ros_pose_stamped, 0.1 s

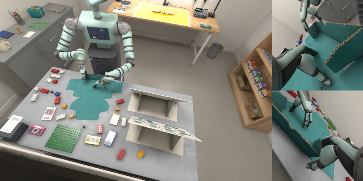R 422 -100 845, 0 0 -100, 100 6 0, 59, tips 13 4 105, 18 75 106, 3 75 105. L 511 56 812, 1 -4 -100, -1 100 -4, 81, tips 12 11 103, 18 -90 104, 4 -90 105. Base. Camera 1166 348 1741, -57 3 -82, -5 100 7
right_pose: {position: {x: 0.4220, y: -0.0997, z: 0.8453}, orientation: {x: 0.684, y: 0.729, z: 0.000, w: 0.001}}
right_gripper: {position: 0.0585}
right_thumb: {thumb_x: 0.0127, thumb_y: 0.0040, thumb_z: 0.1047}
right_index: {index_x: 0.0179, index_y: 0.0754, index_z: 0.1056}
right_middle: {middle_x: 0.0035, middle_y: 0.0749, middle_z: 0.1054}
left_pose: {position: {x: 0.5111, y: 0.0561, z: 0.8122}, orientation: {x: -0.007, y: 1.000, z: -0.019, w: 0.006}}
left_gripper: {position: 0.0806}
left_thumb: {thumb_x: 0.0125, thumb_y: 0.0111, thumb_z: 0.1030}
left_index: {index_x: 0.0177, index_y: -0.0896, index_z: 0.1040}
left_middle: {middle_x: 0.0036, middle_y: -0.0898, middle_z: 0.1050}
base: {forward: 0.0000, left: 0.0000, turn_left: 0.000}

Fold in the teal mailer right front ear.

right_pose: {position: {x: 0.4226, y: -0.0960, z: 0.8448}, orientation: {x: 0.683, y: 0.730, z: -0.001, w: 0.000}}
right_gripper: {position: 0.0507}
right_thumb: {thumb_x: 0.0127, thumb_y: 0.0080, thumb_z: 0.1047}
right_index: {index_x: 0.0179, index_y: 0.0708, index_z: 0.1055}
right_middle: {middle_x: 0.0035, middle_y: 0.0699, middle_z: 0.1054}
left_pose: {position: {x: 0.5108, y: 0.0568, z: 0.8003}, orientation: {x: -0.007, y: 1.000, z: -0.009, w: 0.000}}
left_thumb: {thumb_x: 0.0158, thumb_y: 0.0073, thumb_z: 0.1043}
left_index: {index_x: 0.0177, index_y: -0.0888, index_z: 0.1042}
left_middle: {middle_x: 0.0037, middle_y: -0.0902, middle_z: 0.1060}
base: {forward: 0.0000, left: 0.0001, turn_left: 0.000}
